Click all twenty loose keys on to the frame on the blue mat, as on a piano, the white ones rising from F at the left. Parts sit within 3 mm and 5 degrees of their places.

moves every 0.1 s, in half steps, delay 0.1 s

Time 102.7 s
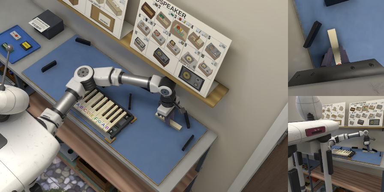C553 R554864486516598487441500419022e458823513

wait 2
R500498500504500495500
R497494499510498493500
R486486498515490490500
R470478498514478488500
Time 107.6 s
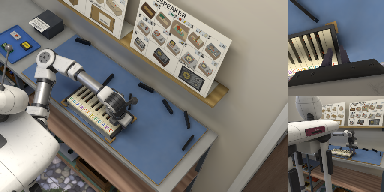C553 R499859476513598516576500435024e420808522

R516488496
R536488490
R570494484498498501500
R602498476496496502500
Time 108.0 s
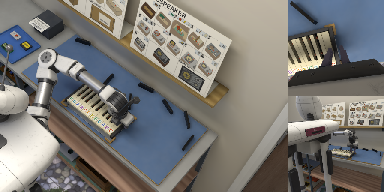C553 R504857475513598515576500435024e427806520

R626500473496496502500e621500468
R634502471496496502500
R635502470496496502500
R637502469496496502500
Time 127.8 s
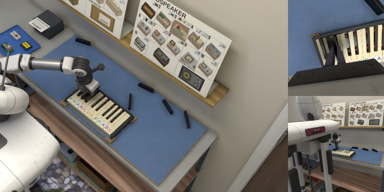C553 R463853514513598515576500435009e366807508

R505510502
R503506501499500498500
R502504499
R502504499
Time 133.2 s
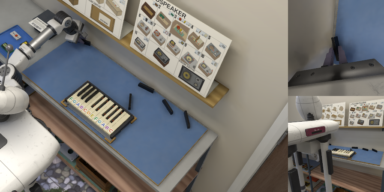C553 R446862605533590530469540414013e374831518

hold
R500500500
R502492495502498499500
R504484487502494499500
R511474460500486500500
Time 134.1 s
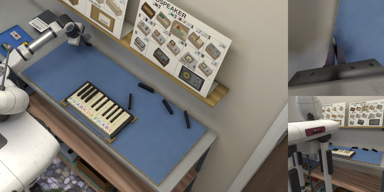C553 R450856590527591532486537408009e367825514

R535482376481456499500
R532484375481456499500
R532484375481456499500
R534482374480456497500
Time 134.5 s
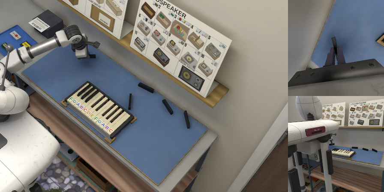C553 R455853568520594529511527404009e366820512

R534482374482456496500
R534484374481456494500
R534486374483456493500
R535492373483456493500
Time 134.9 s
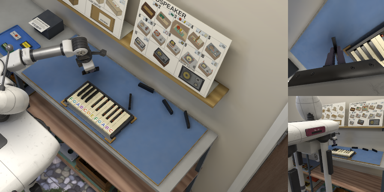C553 R461849543514596523540516410009e367812511

R535498376485456492500
R532510384485458492500
R528518398486464491500
R520522426490474494500
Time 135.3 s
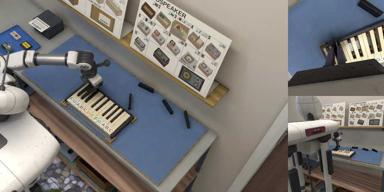C553 R468849519513598518566505425009e371805510

R513520455495484496500
R507512478
R503506492499498498500
hold
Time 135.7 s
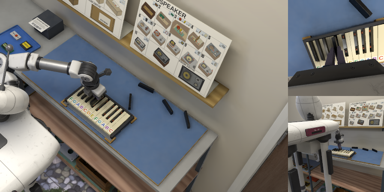C553 R470853508513598515576500434009e374803511

hold
R505504502502500504500e513510511
R508510503503500505500e521516518
R508510503e519522519
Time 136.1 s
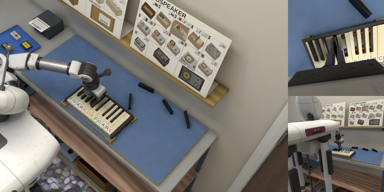C553 R471853508513598516576501435009e376805512

R503506501e509522513
Re506516508
R502504499
R502508499
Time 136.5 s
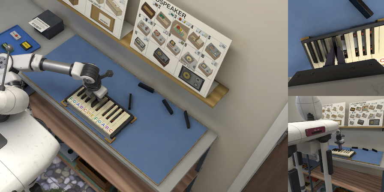C553 R471855508512598516576502435009e377808514

R500514500
R498522501
R501526502
R501520502
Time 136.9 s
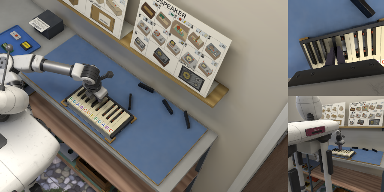C553 R472858508512598516576502435009e377809515

hold
hold
R500508500500500500510
R500502500500500500505
R500500500
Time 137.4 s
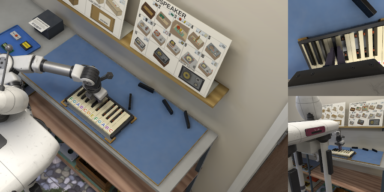C553 R472858508512598517576502435009e377809515

hold
hold
hold
hold
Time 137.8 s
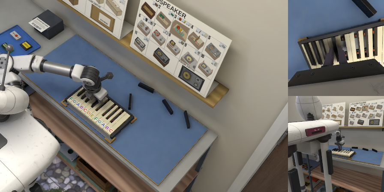C553 R472858508512598517576502435014e377809515

hold
R500488500
R503476501
R512478505501508502500
R526488511503518505510
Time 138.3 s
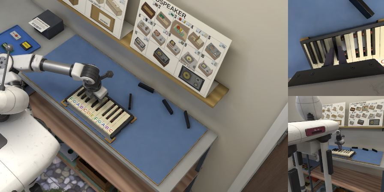C553 R472855508512598517575502433014e378808515

R553498524507536510500
R577500534512552514500
R594504541515566517500
R600504545520570517500
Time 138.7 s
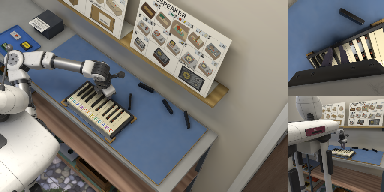C553 R484854513510598519554511417024e387807518

R604506547523574513500
R606506548523574510500
R606506548526574507500
R605506547527572504500
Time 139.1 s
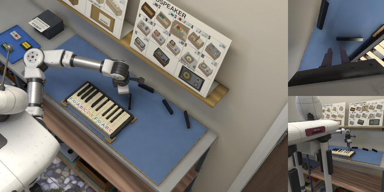C553 R504856522512595528506527404024e407807522

R603506546525570500500
R595506543523564497500
R571504533518550495500
R548502522513534495500
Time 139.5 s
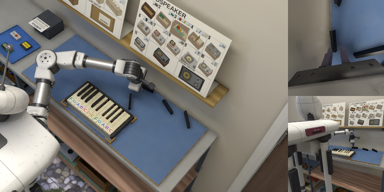C553 R524857531527590534463542417024e418810523

R523500510
R509500504
hold
hold
R500500500500502500500
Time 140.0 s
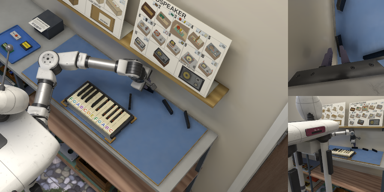C553 R528857533532588535456546423024e421812523

hold
hold
hold
R498506501498500501500
R497512499496500502500
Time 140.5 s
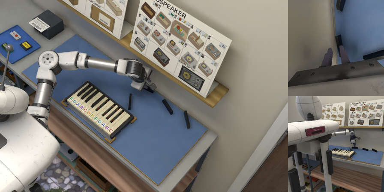C553 R528857533532588534455546423024e420812523

R497520499493500504500
R499522498491500505500
R500520500493500504500
R500516500496500502476
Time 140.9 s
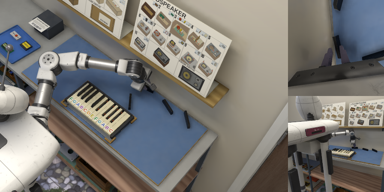C553 R528860533530590531454542422024e421814523

R500508500498500501500
hold
hold
hold
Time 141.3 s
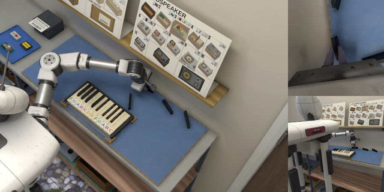C553 R528862533529591529454540421011e421815524

hold
R500500500
R497494499502498499500
R493484495504494498500
R476470485501482497500
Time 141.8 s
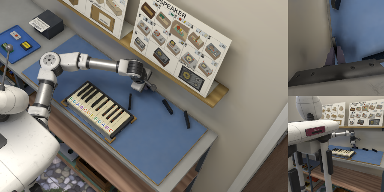C553 R528862533529591529454540421009e421815524

R458462477497468499500e481476494
R437462465489454501500
R423466457483444502500
R414474452476436501500
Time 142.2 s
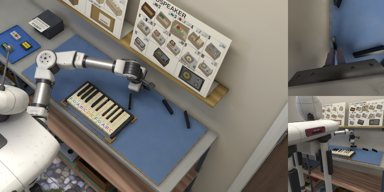C553 R520855528524591533471539413009e418810523

R411482450473432500500
R410490448472430499500
R407494447474428498500
R406498445473428496500
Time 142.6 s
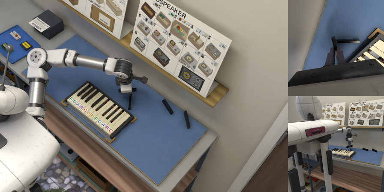C553 R503851519511596525514524404009e409805521

R407502447475430495500
R412506451478434493500
R421510456480440492500
R441512465485454492500
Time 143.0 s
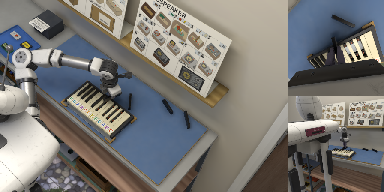C553 R484851508505599513558508419009e394804519

R463512476490470494500
R483506489495486498500
hold
hold
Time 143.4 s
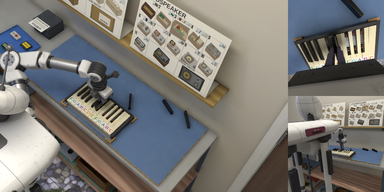C553 R476853503507600507575499434009e384805516

hold
R503506501504498503500
R505512502505498504500
R505512502503500505500
